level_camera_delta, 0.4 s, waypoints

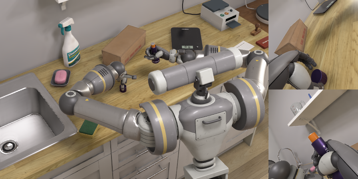R 43 1129 1460, -85 15 -50, -52 -32 79, 0, tips 0 48 93, 15 33 77, 5 32 62, -7 22 59, -14 24 65. L -62 1300 1460, 1 100 0, -10 0 -100, 41, tips 13 -13 104, 20 -67 105, 5 -67 105, -8 -34 55, -18 -33 50. Camera 1335, 0 67 74, 100 1 0

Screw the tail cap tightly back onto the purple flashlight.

R499501500500501500500t508526480i499498498m500496496r498501494l502499494 L500518500500500500501t500501500i500501500m500502500r500500499l500500500
